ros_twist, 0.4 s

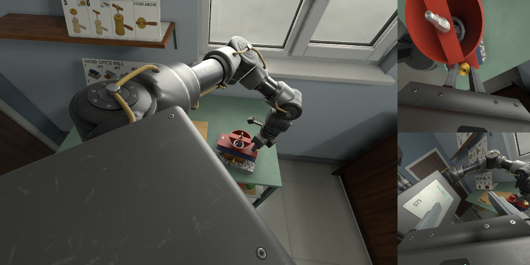R 362 -103 602, -37 93 -7, 88 32 -36, 110. L 530 291 131, -6 9 -99, 99 12 -5, 25. Head 60 54. Camera 87 63 828, 30 51 -81, 86 -51 0

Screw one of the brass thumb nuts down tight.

right_twist: {linear: {x: 0.000, y: 0.000, z: 0.000}, angular: {x: 0.00, y: 0.00, z: 0.00}}
right_gripper: {position: 0.110}
left_twist: {linear: {x: 0.000, y: 0.002, z: 0.000}, angular: {x: 0.06, y: -0.08, z: 1.03}}
left_gripper: {position: 0.040}
head: {pan: 0.00, tilt: 0.00}
